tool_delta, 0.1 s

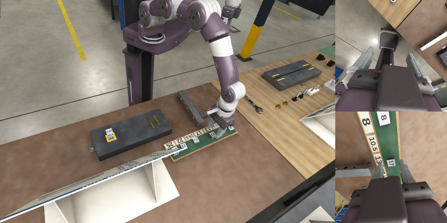R 263 642 485, 0 100 0, 50 0 -87, 46. L 312 405 916, 0 100 0, -50 0 -87, 94. Base. Camera 700, 7 74 67, 100 -9 0

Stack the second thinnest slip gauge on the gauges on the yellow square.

R500501525500500500500 L501500500 B500500500
